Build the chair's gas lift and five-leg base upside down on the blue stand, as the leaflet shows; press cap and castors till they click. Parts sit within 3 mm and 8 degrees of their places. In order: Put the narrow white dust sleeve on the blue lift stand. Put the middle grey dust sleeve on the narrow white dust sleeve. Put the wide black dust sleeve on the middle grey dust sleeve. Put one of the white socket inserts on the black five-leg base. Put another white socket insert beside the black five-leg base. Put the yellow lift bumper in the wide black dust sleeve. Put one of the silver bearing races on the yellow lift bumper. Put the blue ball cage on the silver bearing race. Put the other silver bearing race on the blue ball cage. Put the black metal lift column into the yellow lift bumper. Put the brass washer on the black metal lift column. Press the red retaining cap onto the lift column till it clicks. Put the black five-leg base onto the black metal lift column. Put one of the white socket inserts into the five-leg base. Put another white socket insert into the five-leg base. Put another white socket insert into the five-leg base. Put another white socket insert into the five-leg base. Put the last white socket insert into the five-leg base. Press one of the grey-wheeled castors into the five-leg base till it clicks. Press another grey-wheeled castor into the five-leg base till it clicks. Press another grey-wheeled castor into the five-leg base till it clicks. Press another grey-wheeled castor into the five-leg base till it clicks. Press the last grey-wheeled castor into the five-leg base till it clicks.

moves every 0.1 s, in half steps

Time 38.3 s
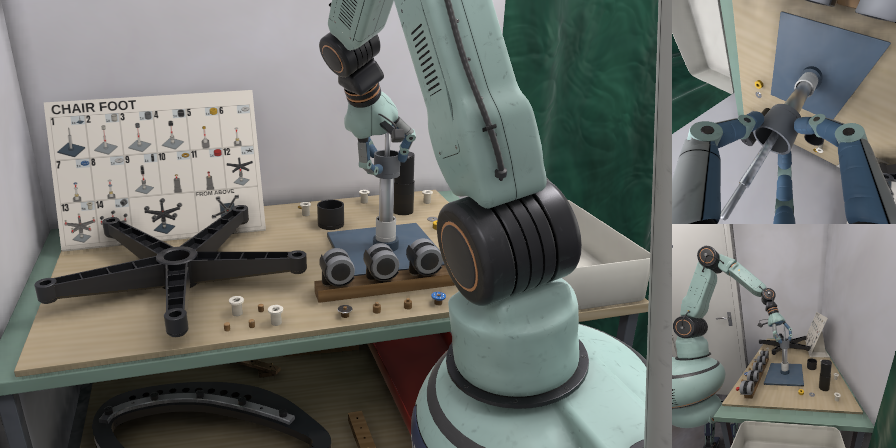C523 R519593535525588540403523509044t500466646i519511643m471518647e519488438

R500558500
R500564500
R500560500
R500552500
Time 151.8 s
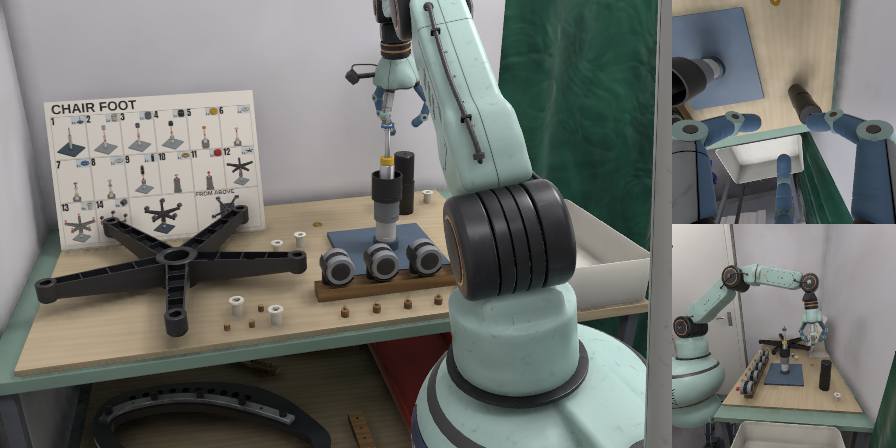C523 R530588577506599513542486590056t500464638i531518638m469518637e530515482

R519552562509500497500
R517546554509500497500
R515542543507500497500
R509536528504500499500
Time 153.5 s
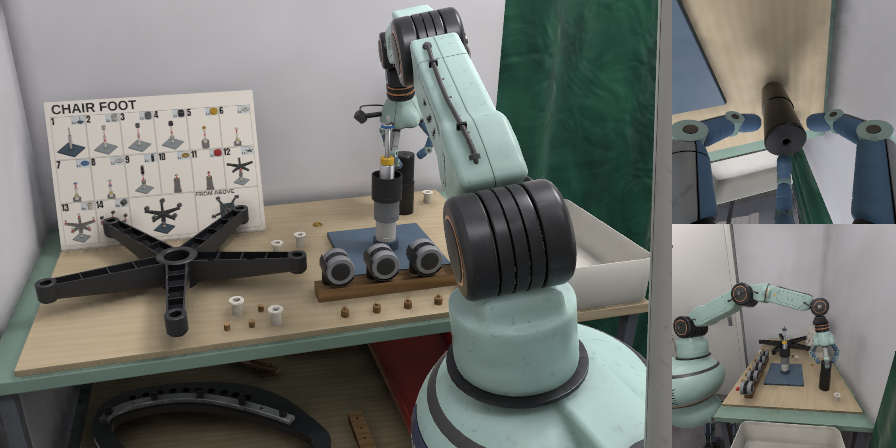C523 R534610591509598518541480589056t500464638i531518638m469518637e533534494

R502512502
R502506500
R500502500
hold
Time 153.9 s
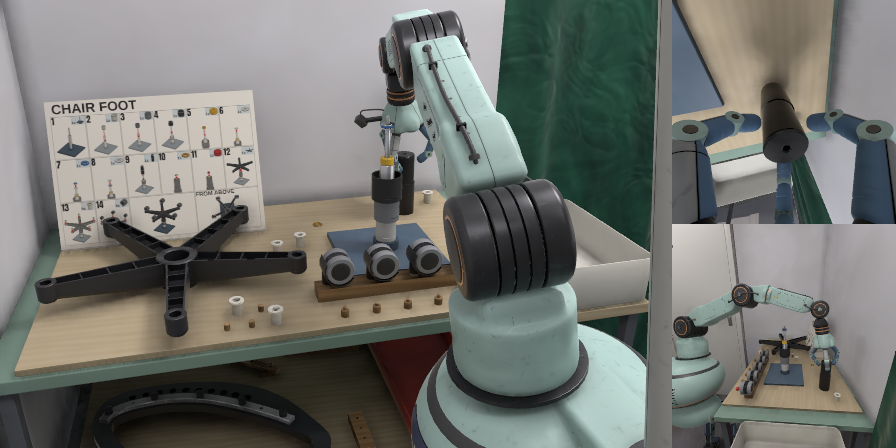C523 R534612591509598518541480589056t500464638i531518638m469518637e533535494

Rt500502498i496498495m504497495
Rt500505495
Ri496498496m504498496
Ri496498499m504498499
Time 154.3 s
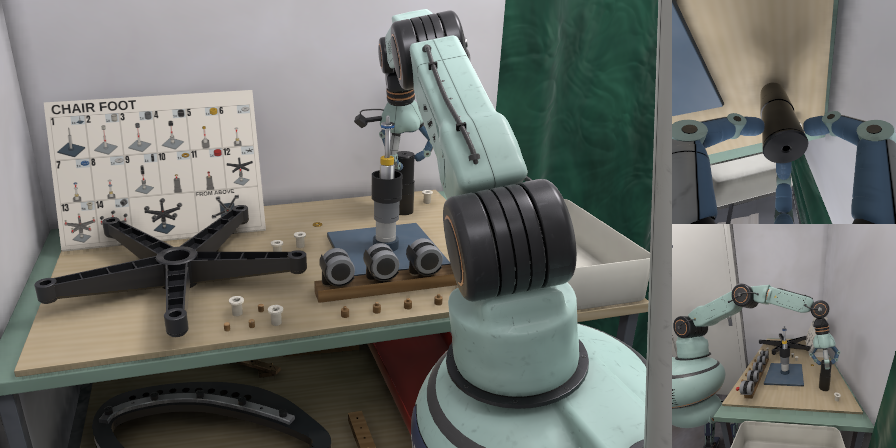C523 R534612592509598518541480589047t500469633i527516633m473515633e533535494

Ri495497500m505498500
Rt500501500m505497500
Rt500502500i500500499m500500499
Rt500503500
Rt500501500i495498498m505498498
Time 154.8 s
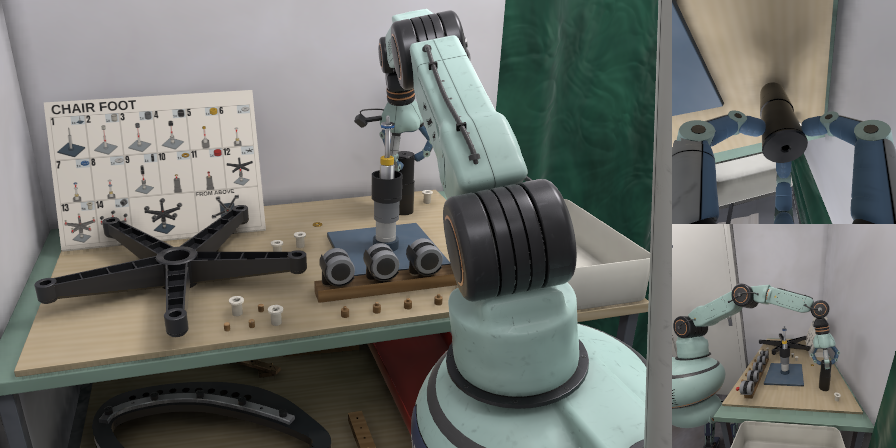C523 R534612592509598518541480589044t500470633i526515633m474515633e533535494

Rt500505498i487493494m513493494
Rt500510495i481489489m519489489
Rt500512494i480489488m520489488
Rt500513494i481490489
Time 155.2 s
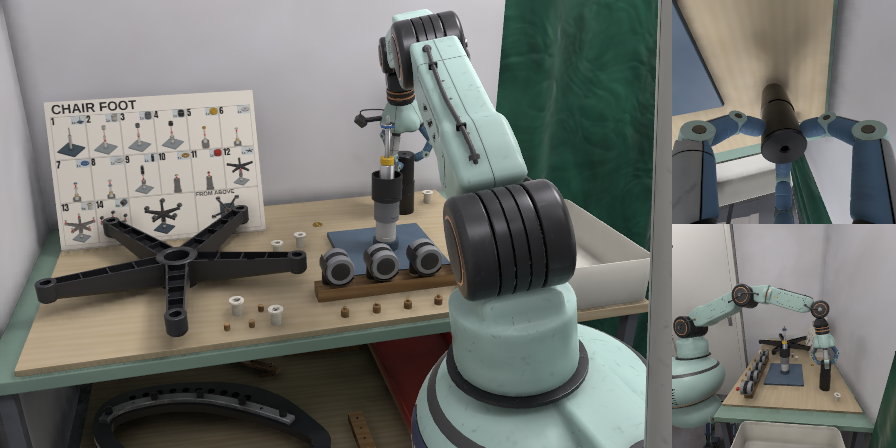C523 R534612591509598518541480589041t500470633i524513632m475513632e533535494

Rm519491489
Rt500513493
hold
hold
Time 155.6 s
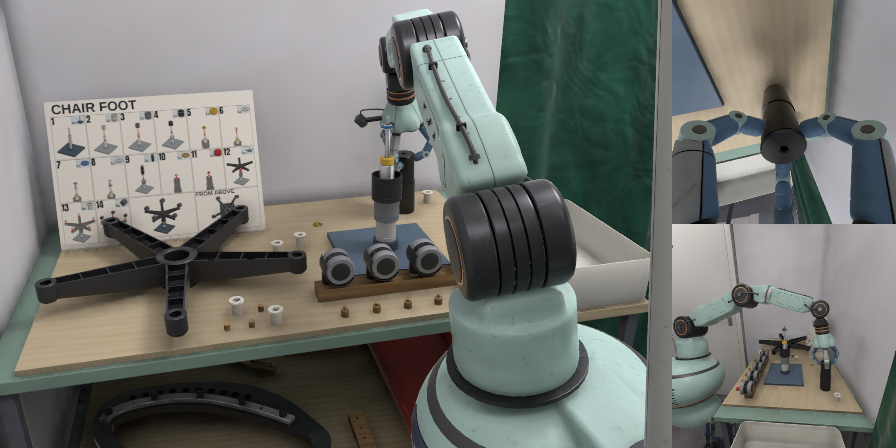C523 R534612592509598518541480589040t500470633i524513632m476513632e533535494

R500478498
R499456494
R493436481
R490424466
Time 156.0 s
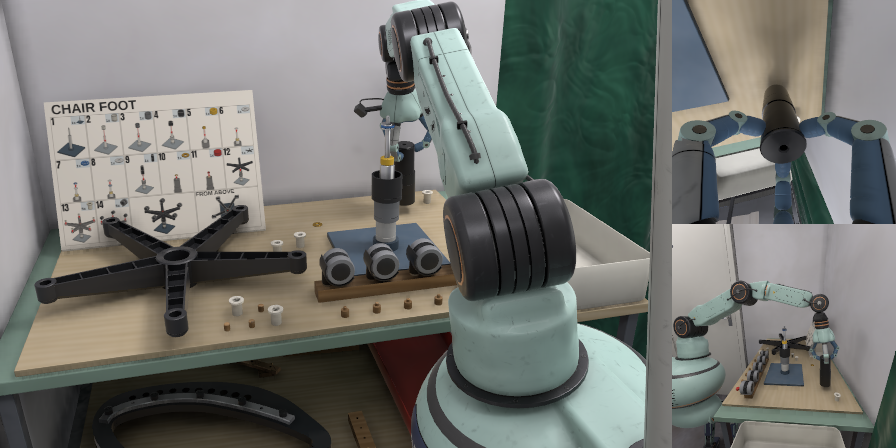C523 R534604590509598519541480589040t500470633i524513632m476512632e532530492

R486414453
R485412447498500502500
R484410444
R486410445
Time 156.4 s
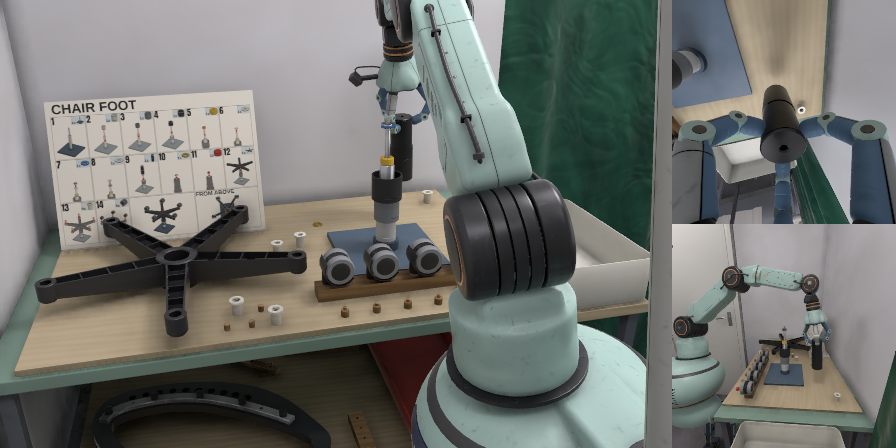C523 R531585579508598518541480589040t500470633i524513632m476512632e530514481

R484410444
R484410444
R484410442t500514492i482491490m519492490
R484412442
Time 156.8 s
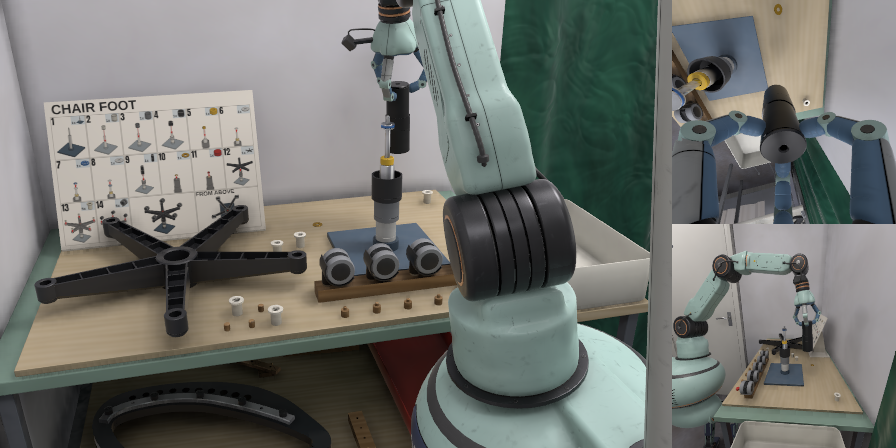C523 R527566566508598518541480589040t500470633i524513632m476512632e529502468

R484412442
R484414442
R484418442498500502500
R486426443
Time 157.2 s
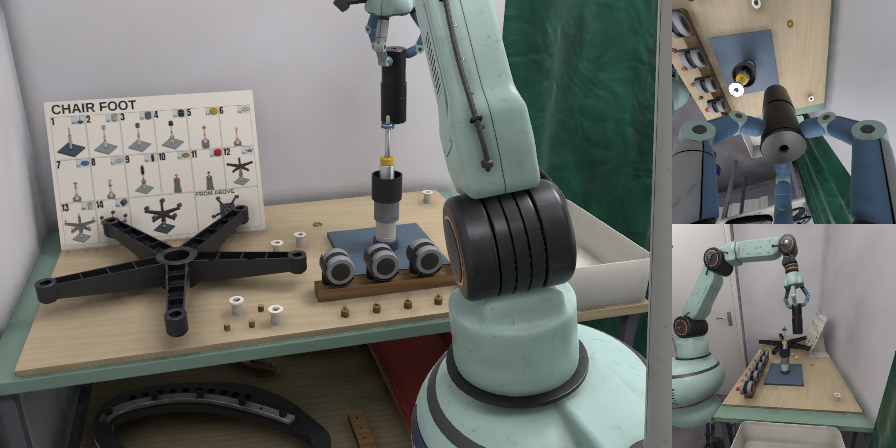C523 R524547554507598518541481589040t500470633i524513632m476513632e528494456

R486440445498500500500
R485460447
R488482453498500500500
R492506464
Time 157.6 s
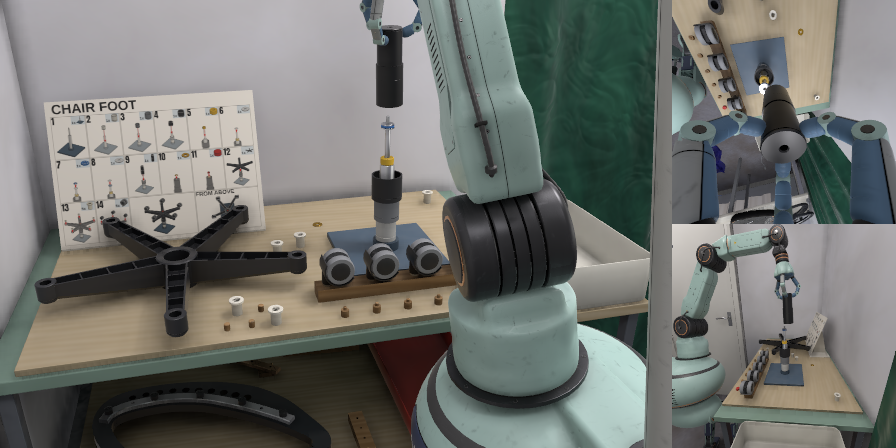C523 R521538542508598517541481589040t500470633i524513632m476513632e527489446

R495536481
R499560494498500500500
R500574500
R500582500
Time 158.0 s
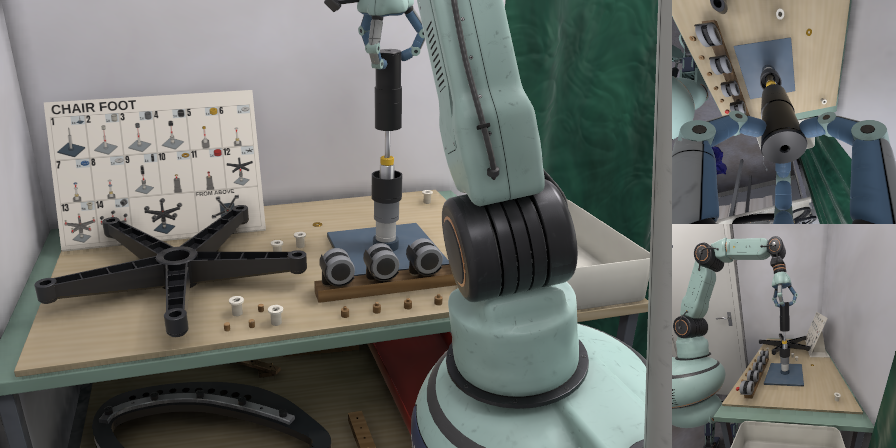C523 R521550539508598516541482589041t500470633i524513633m476513632e526488443

R500576500
R500564500
R500548500
R500536498
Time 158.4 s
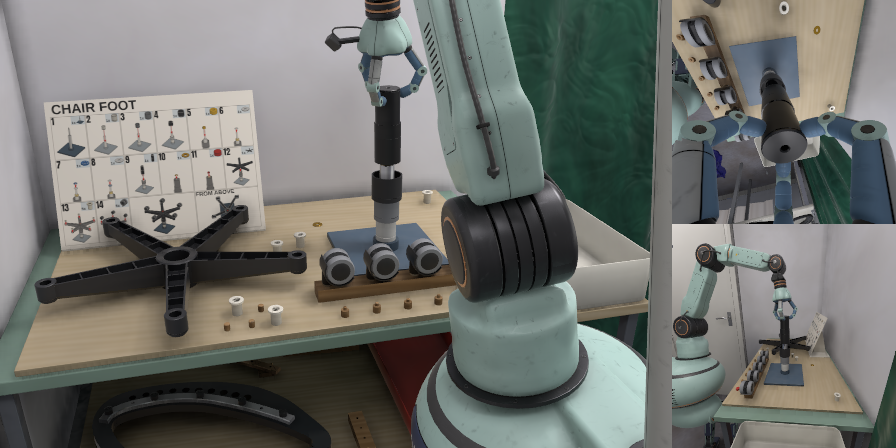C523 R521565539508598516541482589041t500470633i524513633m476513632e525489444

R500520498
hold
hold
hold
R502500500t500514492i482490490m519492491
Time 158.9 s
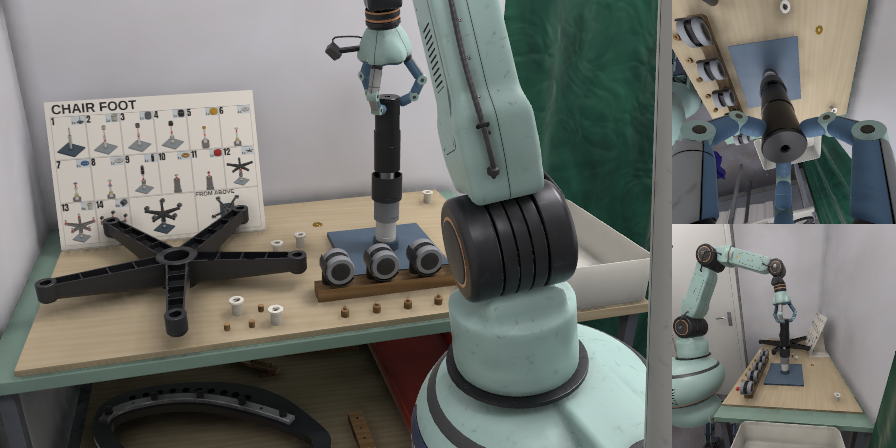C523 R521568539508598516541482589041t500470633i524513633m476513633e525489444

R502504500500500502500
R502508500
R500510500
R500510500
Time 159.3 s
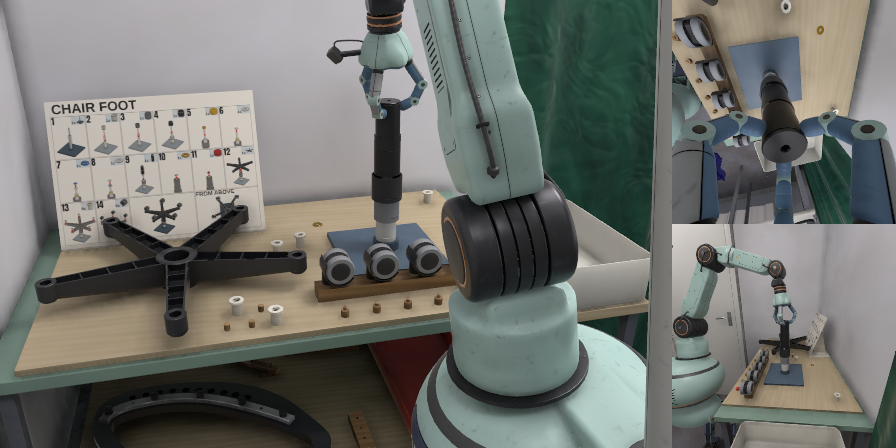C523 R521570539507599515541483589041t500471633i524513633m476514633e525489444

R500508500
R500508500
R500510500
R500510500
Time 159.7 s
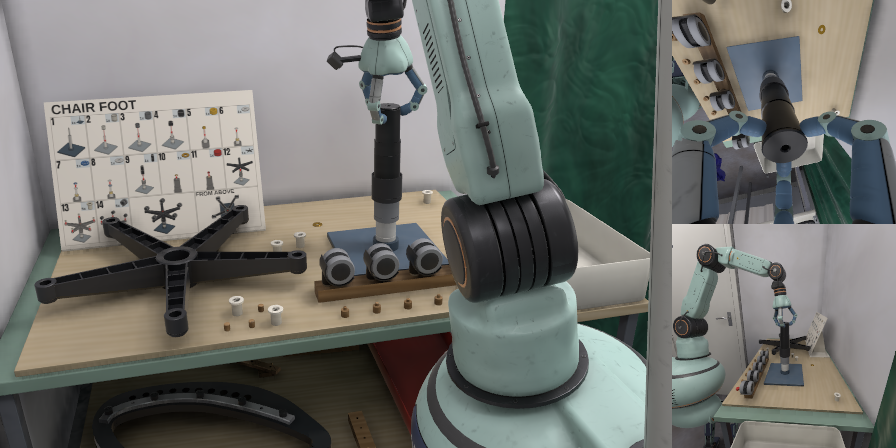C523 R521572539507599515541483589041t500471633i524513633m476514633e525489445

R500510500
R500508500
R500508500
R500510500
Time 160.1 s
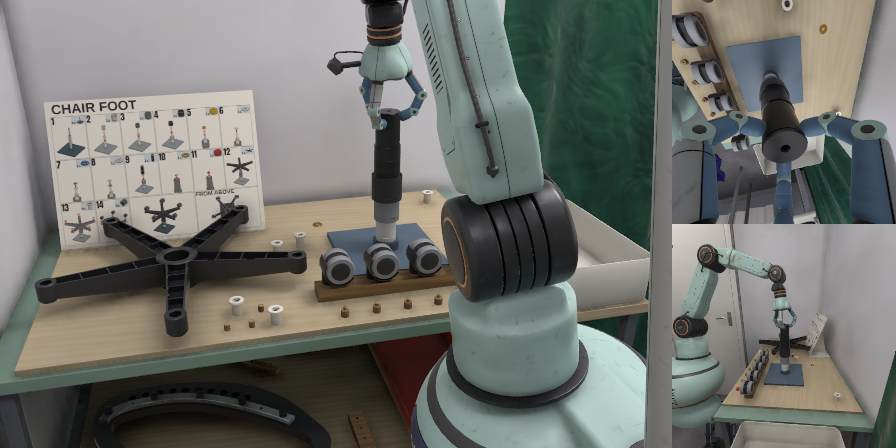C523 R521575539507599515541483589041t500471633i524513633m476514633e525489446

R500510500
R500508500
R500508500
R500510500
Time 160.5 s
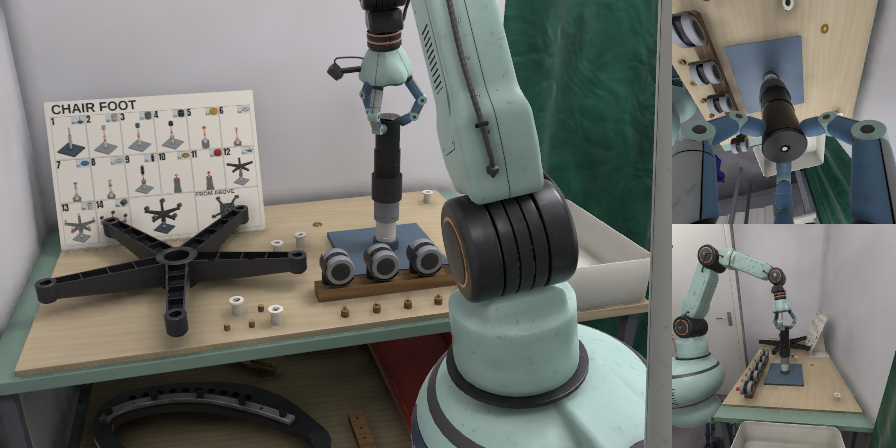C523 R521577539507599515541483589041t500470633i524513633m476514633e525490446

R500510500
R500508500t500507496i490495496m510495496
Rt500500499i499500500m501500500
R500500500t500498500i502501500m498501500
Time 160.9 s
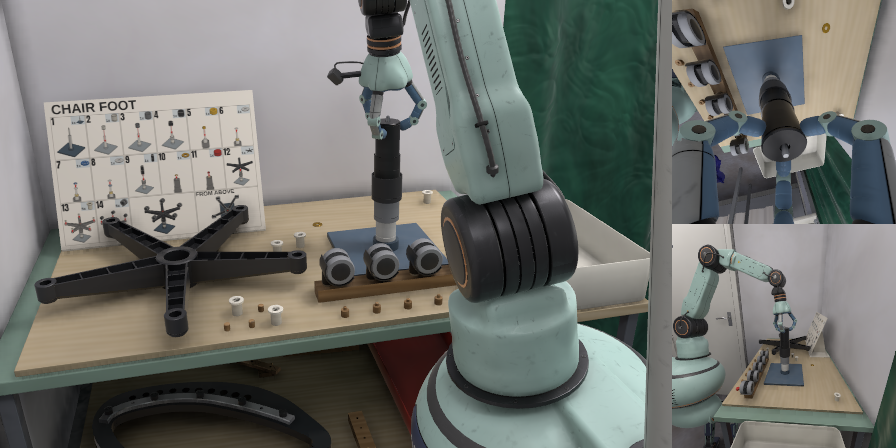C523 R521579539507599516541483589042t500470633i525513634m475514634e524490446

Rt500496501i503502499m497502499
Rt500493505i507505504m492505504
Rt500493506i507505505m493505505
Rt500497504i504503504m496503504
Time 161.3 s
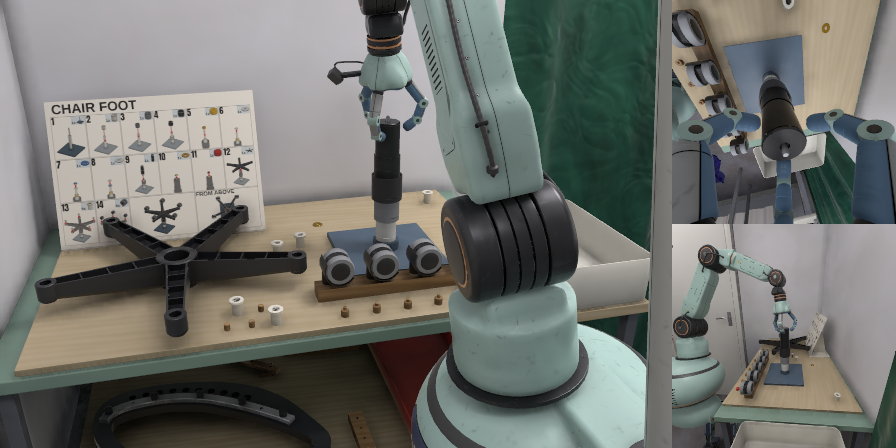C523 R521579539507599516541483589058t500462638i532518638m468518638e524490446

Rt500500501
Ri499500500
hold
hold
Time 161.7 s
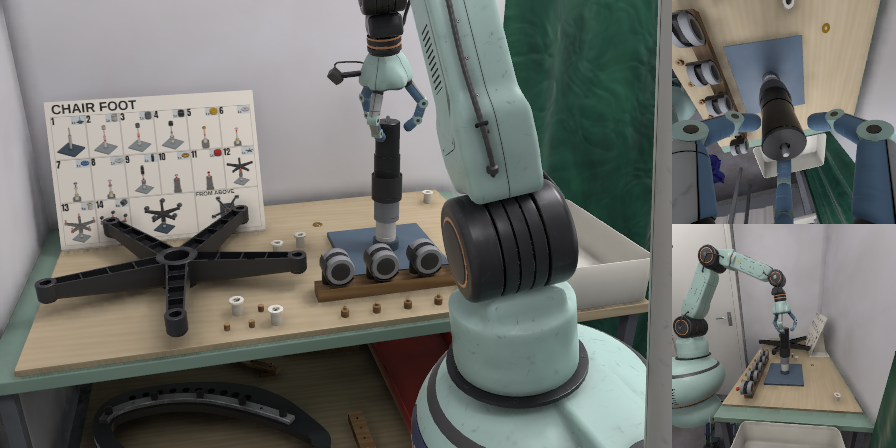C523 R521579539507599516541483589058t500464638i532518638m468519638e524490446

hold
hold
R497480495
R493460495t500502498i495497494m505497494
R484460509t500512495i490494495m511494495
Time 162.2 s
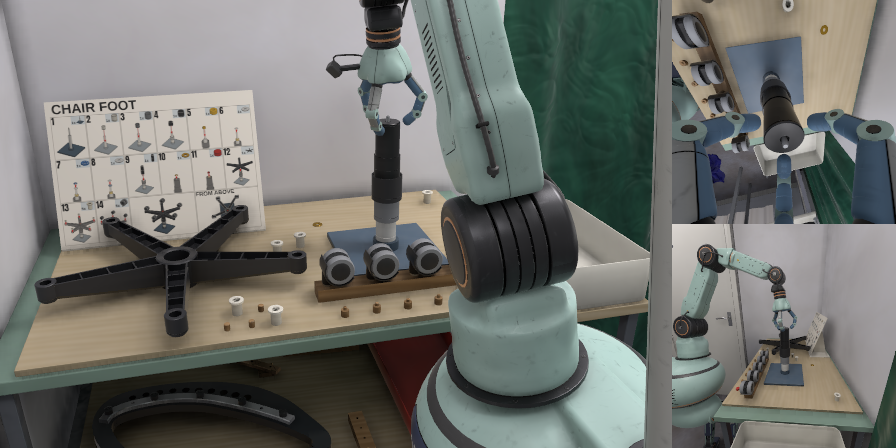C523 R520574538507599516541483589056t500464637i531518637m469518637e525489445

R475476528496500499500i490494495
R463498546494500501500i492495499m508495499
R455520557493500503500
R455546559495502503500t500502500
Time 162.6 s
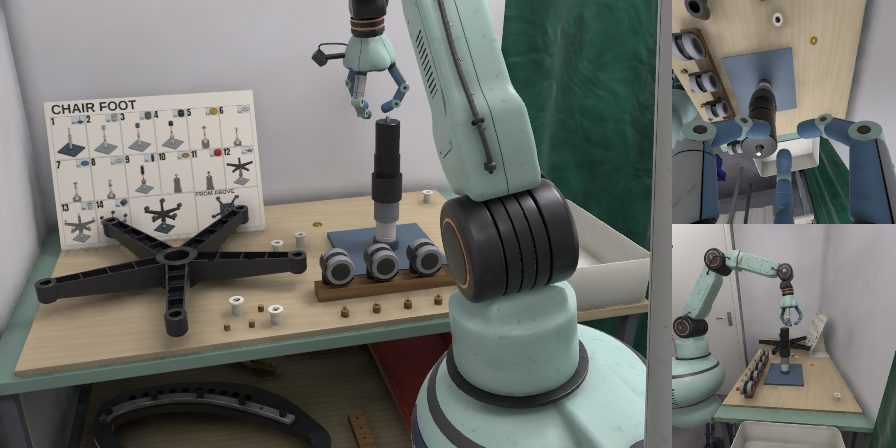C523 R513573547506599512542487590032t500475633i520512633m480512633e522495455

R455568557495502503500t500492502i498499499m502499499
R457582549495502503500t500502500i500500499m500500499
R456588543495500503500
R456588541495502503500
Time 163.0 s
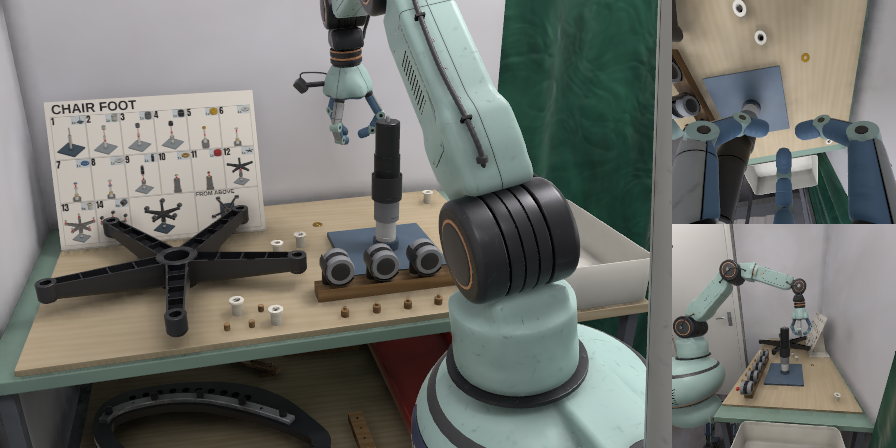C523 R503590558505600507543492590030t500475633i519511632m481511632e518507470

R456590539495502503500
R458592539495502505500
R459592537495502505500
R461588536497502504500
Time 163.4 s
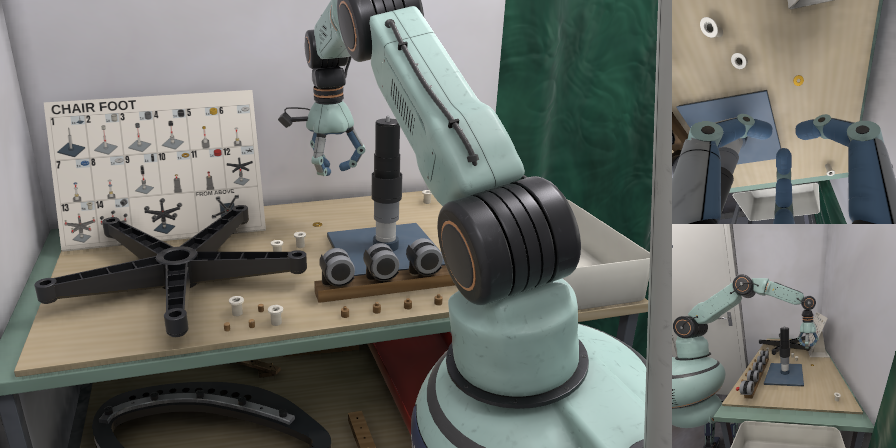C523 R493610566502600502545497589029t500477633i520511632m480511632e513525483

R463582534497502504500
R470570529497500504500
R478560522497500504500
R486548512
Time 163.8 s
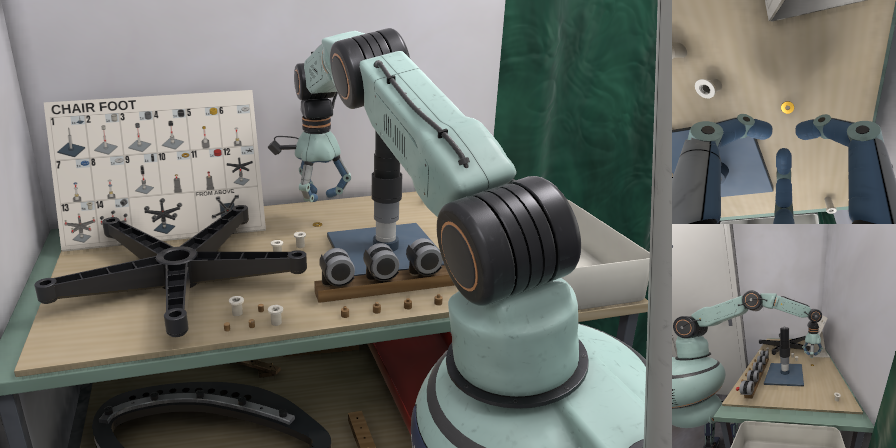C523 R486626572500600499546500589029t500477633i520511632m480511632e511543491

R493538505
R498520502
hold
R500500500
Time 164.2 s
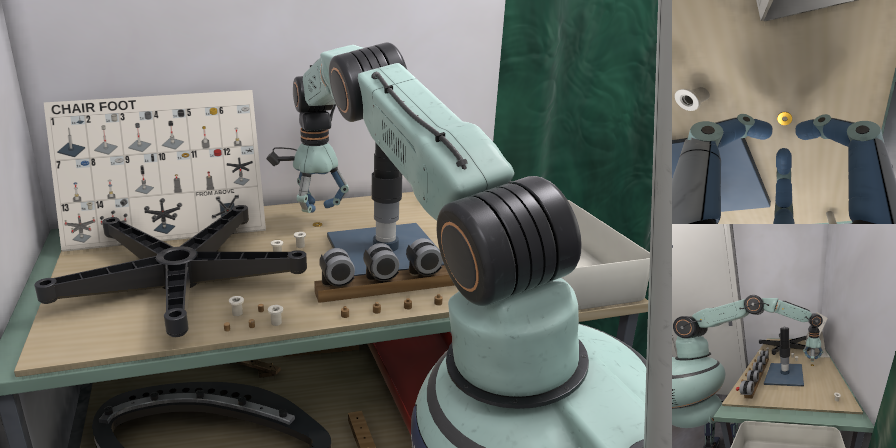C523 R485631573500600500546500589029t500477633i520511632m480511632e511546493

hold
R500502500
R500512500
R500522500
R500530502
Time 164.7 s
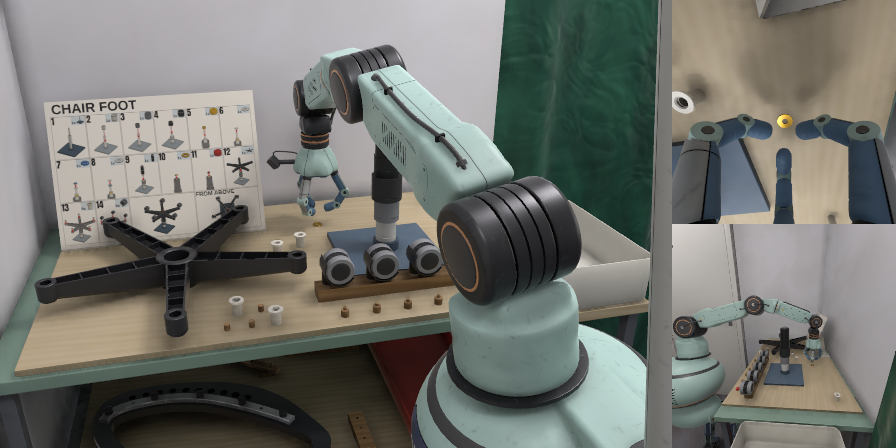C523 R485634573500600499546501589029t500477633i520511632m480511632e510548493

R500532502
R500530500
R500524500
R500518500
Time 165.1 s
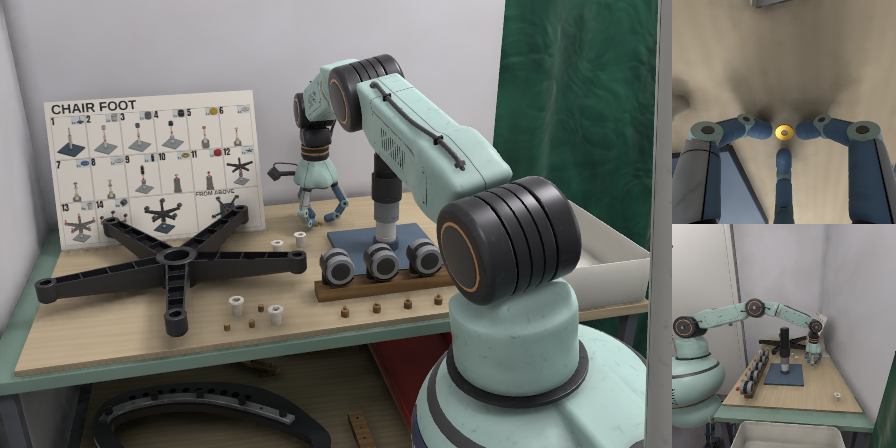C523 R485640573500600499546501589029t500477633i520511632m480511632e510551494

R500514500
hold
hold
Rt500504500i496498500m504498500
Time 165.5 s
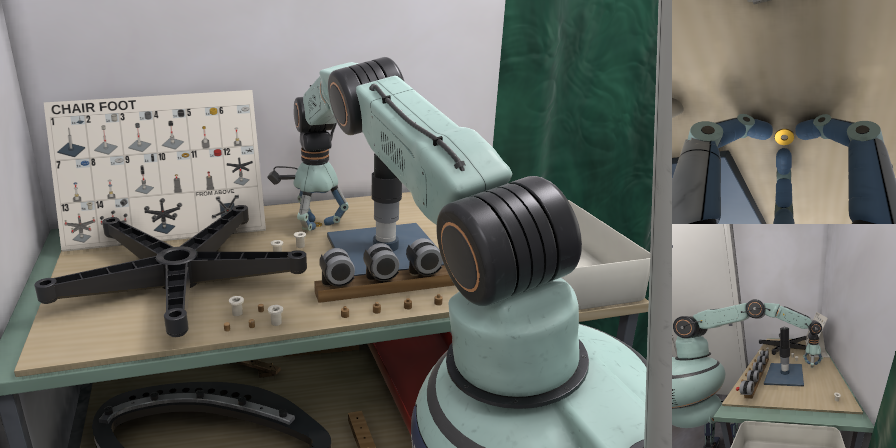C523 R485642573500600500546500589029t500478633i520511632m480511632e510552494

hold
Rt500504500
Rt500504500i496498500m504498500
Ri496498500m504498500
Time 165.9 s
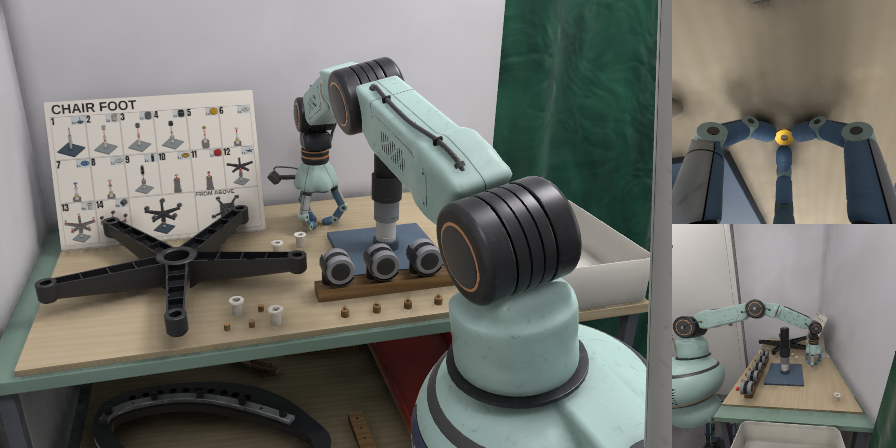C523 R485642573500600500546500589019t500483632i515509632m485509632e510552494

R500502500t500504500
Rt500504500i496498500m504498500
Rt500499500i499500500m500499500
Rt500501499i497498498m503498498
Rt500502497i495497496m505497496
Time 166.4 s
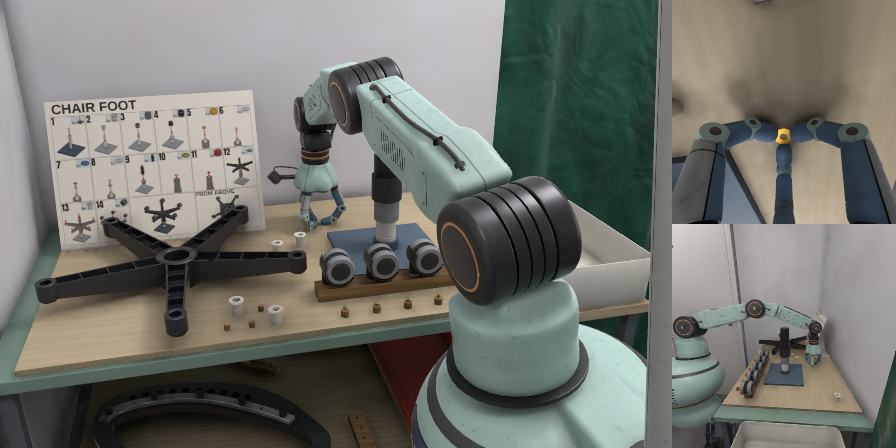C523 R485642573500600500546500589016t500484633i513508633m486508633e510552494

hold
Rt500503498m504498497
hold
R500502500
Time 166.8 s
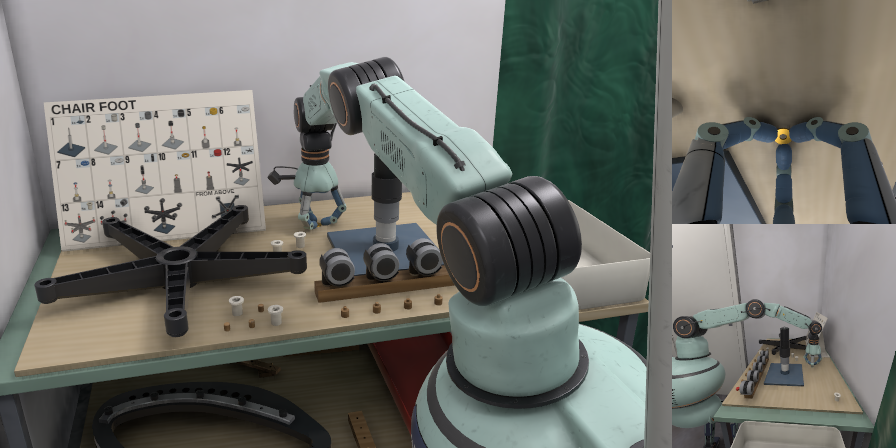C523 R485642573500600500546500589016t500484632i514508632m486508632e510552494

hold
hold
R502480498
R505456497
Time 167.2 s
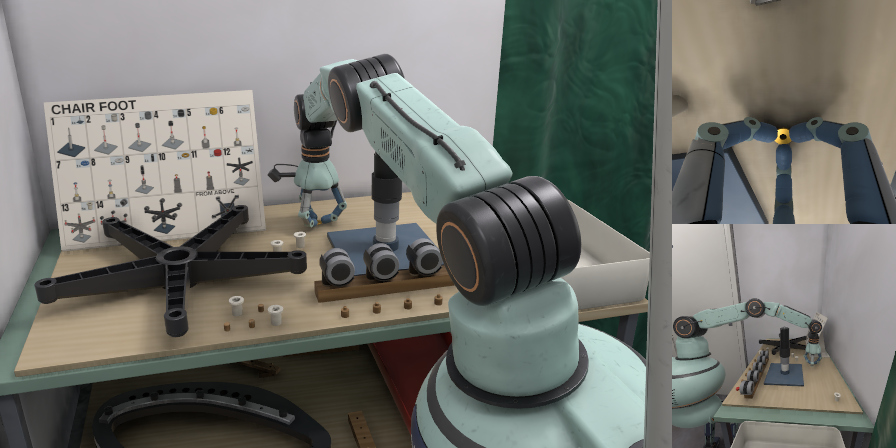C523 R486639573500600500546501589016t500484632i514508632m486508632e510551494

R514434488
R524420478
R534412470
R539406466
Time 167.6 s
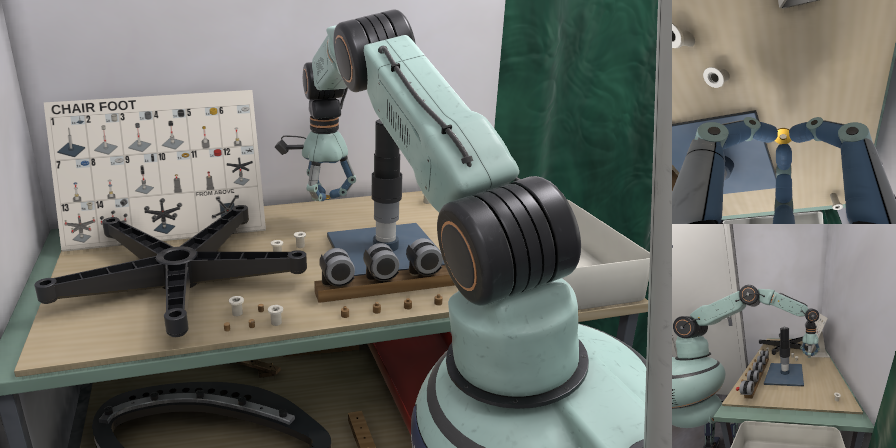C523 R492621568499600500546500589016t500484632i514508632m486508632e512534488

R541406467
R541404465498500498500
R541406465
R541406465
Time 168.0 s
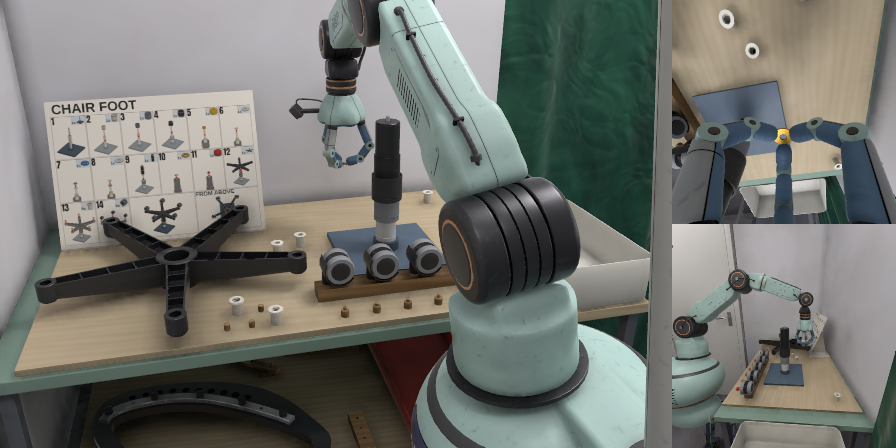C523 R501600560500600500546500589016t500484632i514508632m486508632e517517479

R541406463
R541406463
R541408463
R542410459
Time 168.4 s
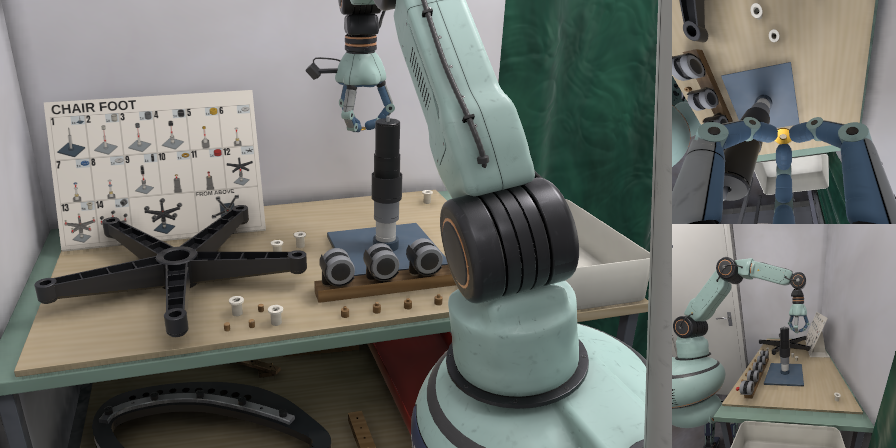C523 R510580552500600500546500589016t500484632i514508632m486508632e522504468

R543422455
R541432455
R534448455
R529466461
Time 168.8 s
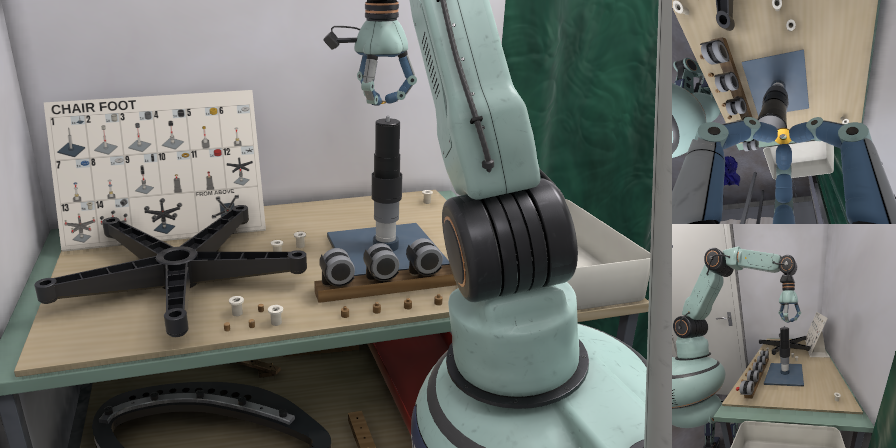C523 R518566542500600500546500589016t500484632i514508632m486508632e526495457

R521490471
R513510482
R505512493
hold
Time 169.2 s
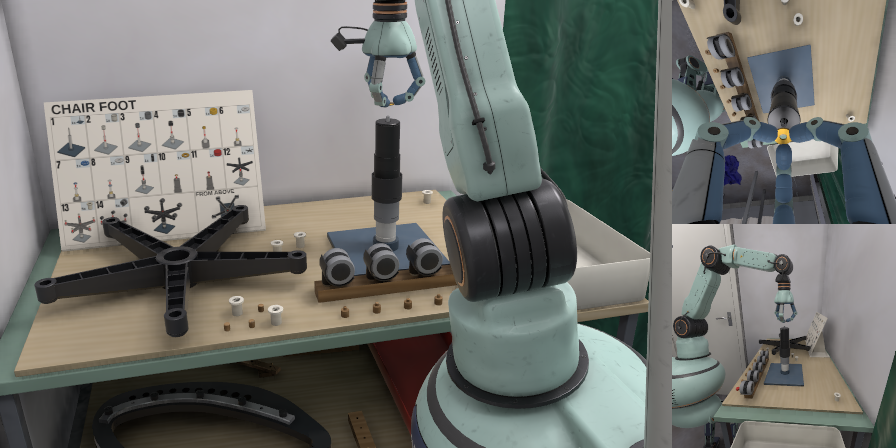C523 R521567539500600500546500589016t500484632i514508632m486508632e527492452

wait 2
R500502500
R500508500
R500510500
R500510500
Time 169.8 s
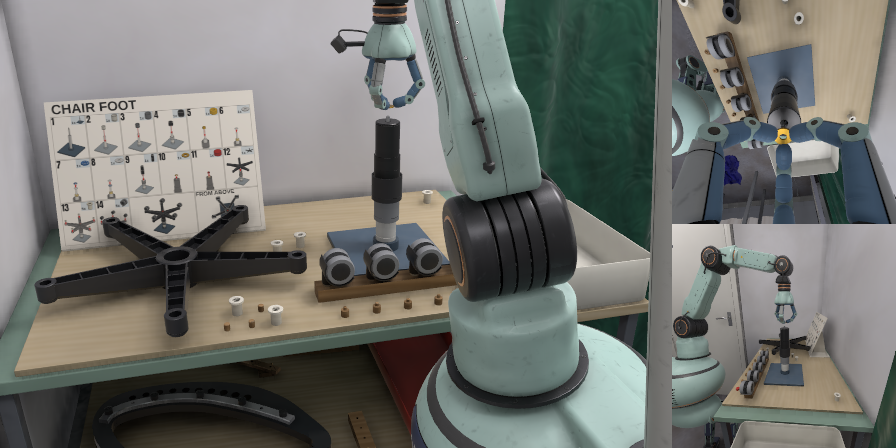C523 R521568539500600499546500589016t500484632i514508632m486508632e527492453

R500512500
R500512500
R500510500
R500510500
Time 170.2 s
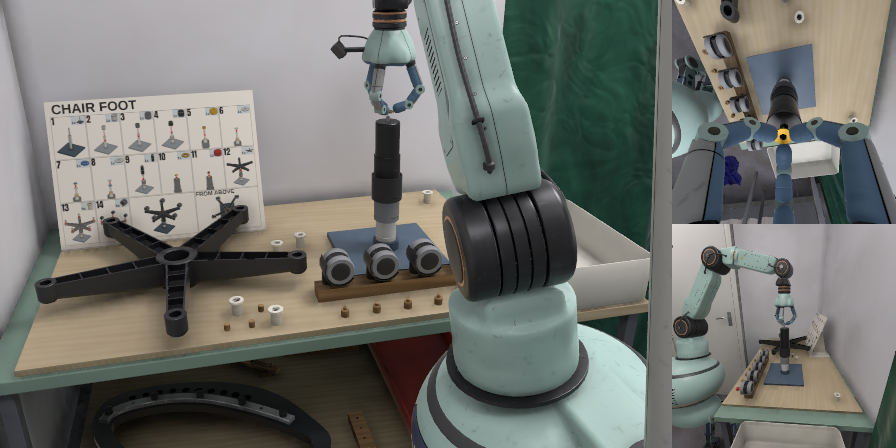C523 R521571539500600499546500589016t500484632i514508632m486508632e527493453

R500510500
R500506500
R500504500
R500506500
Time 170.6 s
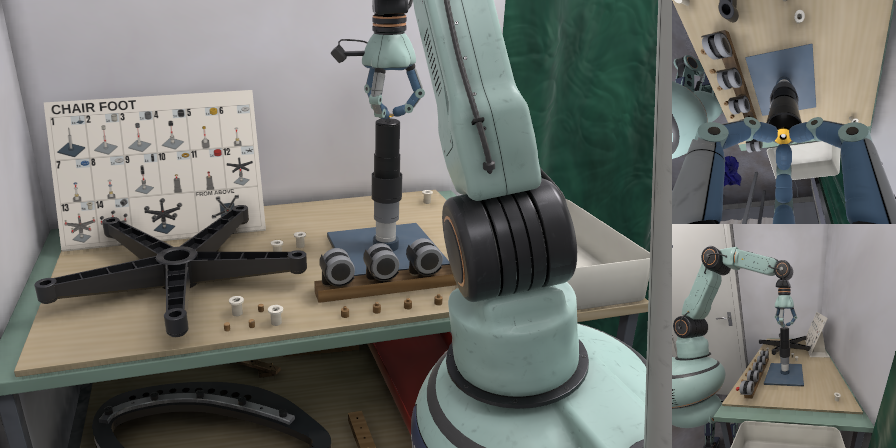C523 R521572539500600500546500589016t500484632i514508632m486508632e526493453

R500508500
R500510500
R500508500t500501500i498499499m502499499
Rt500499500i499500500m501500500
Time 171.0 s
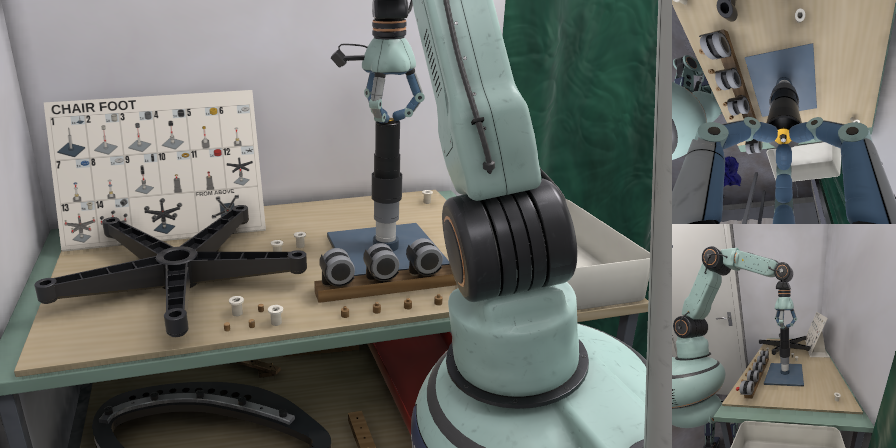C523 R521574538500600499546500589016t500484632i514508632m486508632e526493454

Rt500498500i502501500m498501500
Rt500495500i504502500m496502500
Rt500495500i506503500m494503500
hold
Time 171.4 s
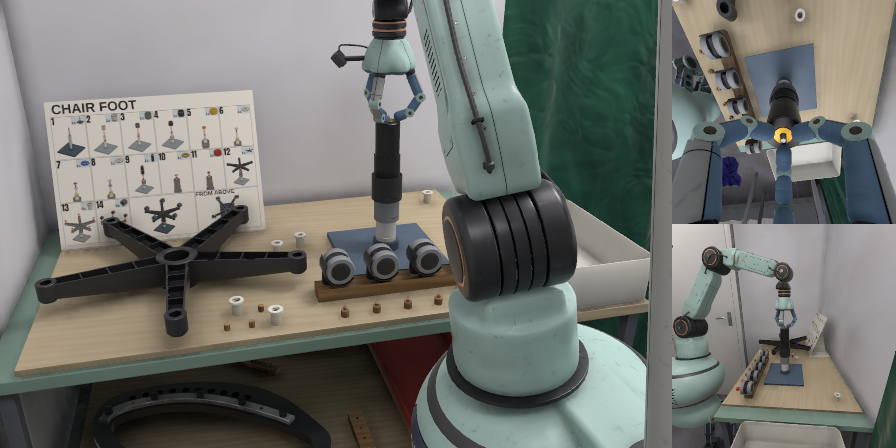C523 R521574538500600500546500589023t500479632i517509632m483509632e526493454

Ri503502500
hold
hold
hold
R500480500
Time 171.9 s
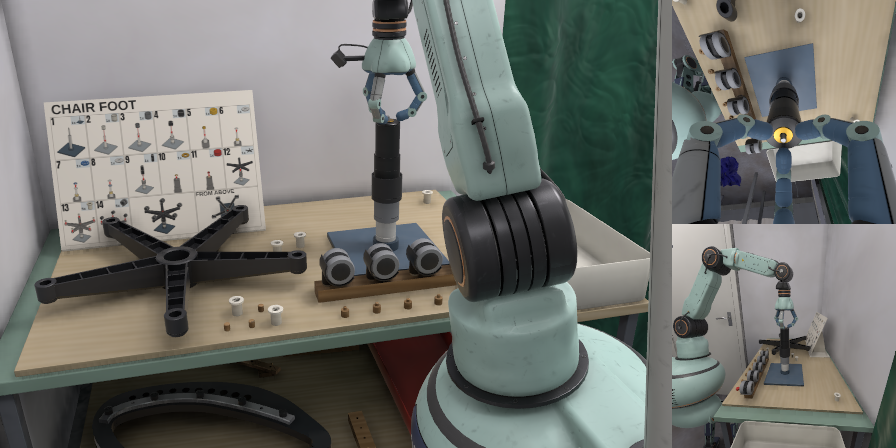C523 R521574538500600500546500589029t500478632i519511632m481511632e526493454

R502462498t500501500
R513466486500496500500t500503499i497498498m503498498
R525482472500490502500t500501500i500501500m500501500
R540502458500486502500t500502499i497499499m503499499
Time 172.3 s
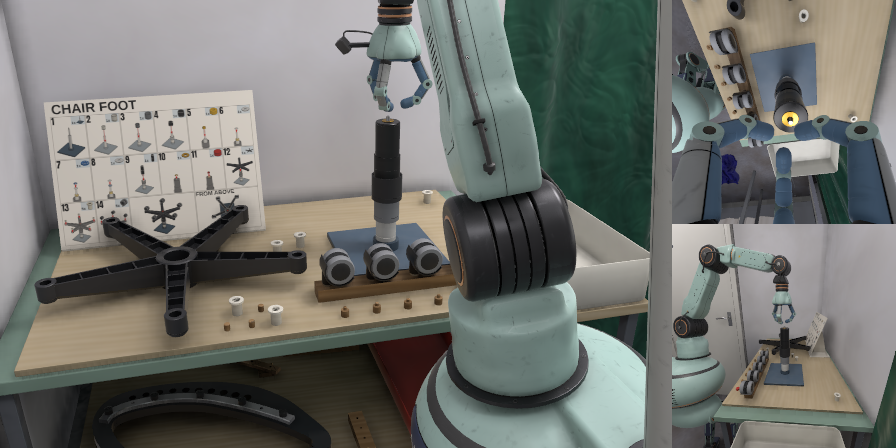C523 R524568536500600500542500591025t500480632i518510631m482510631e528491450

R552522448502482500500t500503499i496498499m504498499
R559538442502478500500
R562550436500476500500
R560562440500476500500t500498502i502501502m498501502
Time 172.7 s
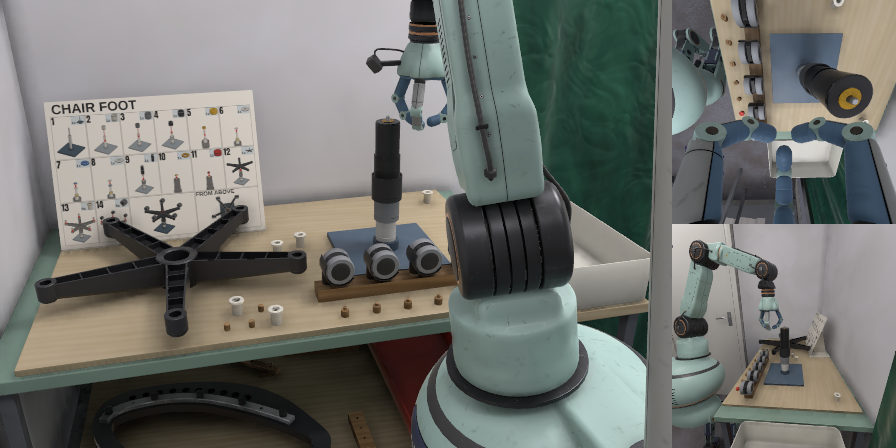C523 R537575523499600501527500596019t500482631i515509631m485509631e531486440

R553570444500476498500
R550576446498476498500
R548578448498478498500t500499500
R550580448500478500500
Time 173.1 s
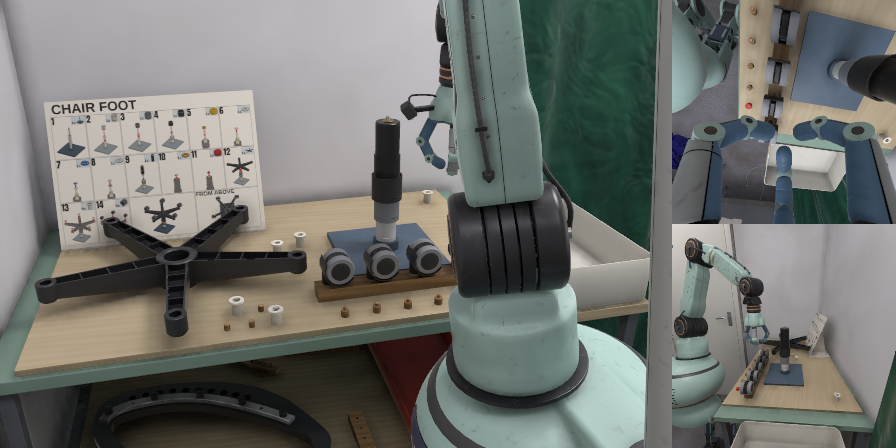C523 R548592511499600501510500600024t500480633i517510633m483510633e533485437

R548578450500476500500
R548578448498476498500
R548578450498478498500
R544576457500480498500
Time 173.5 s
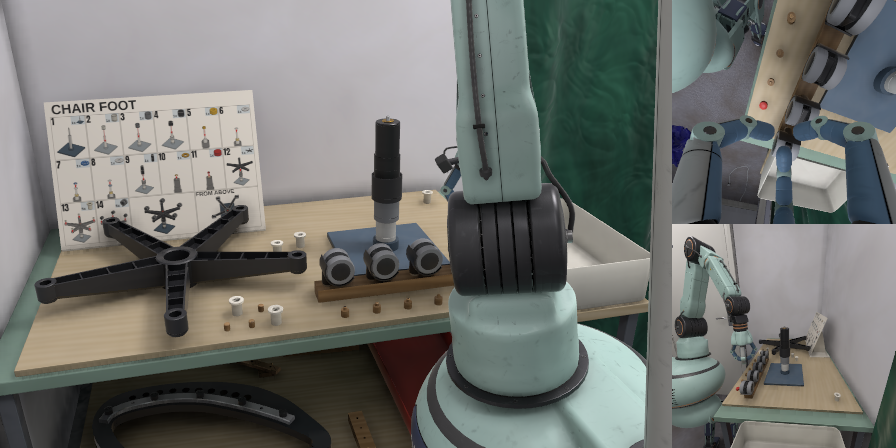C523 R559609499499600500492500600024t500480632i517510633m483510633e537486441

R539574466500482498500
R533570475498484498500
R523560484498488498500
R514550492500492498500
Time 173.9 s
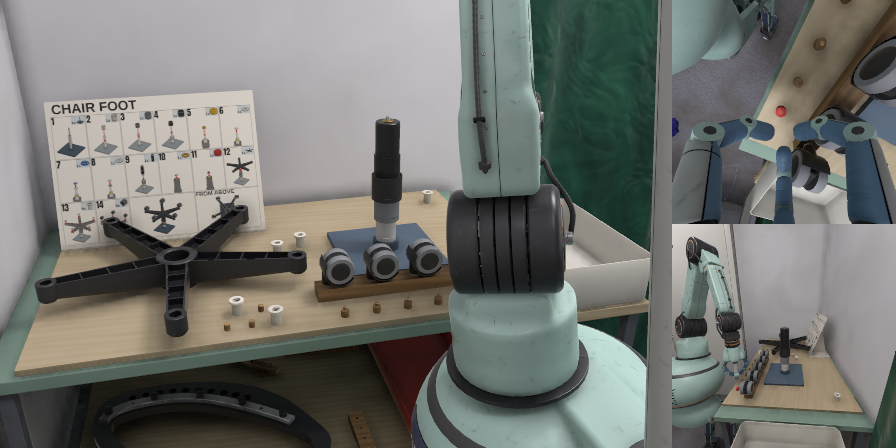C523 R566625494500600499480501598024t500480632i517510633m483510633e543490451

R507538497500496500500
R502522498
R500506500
hold
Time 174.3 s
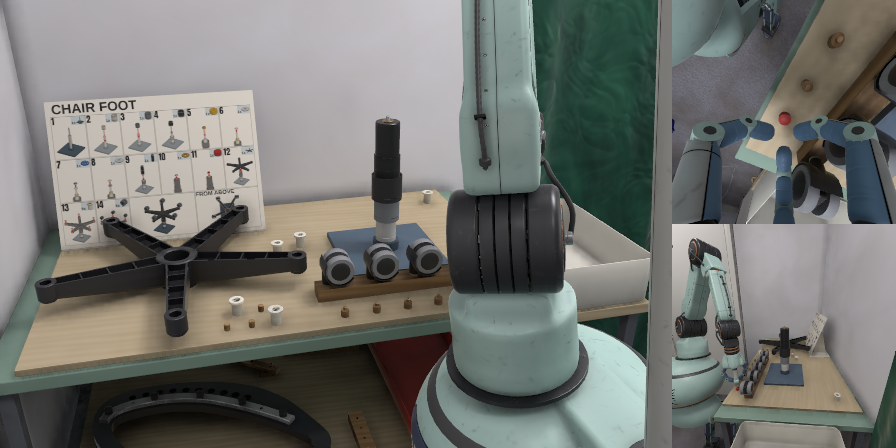C523 R567630493500600499478501598024t500480632i517510633m483510633e545492455

hold
R500512502
R500524502
R500530500
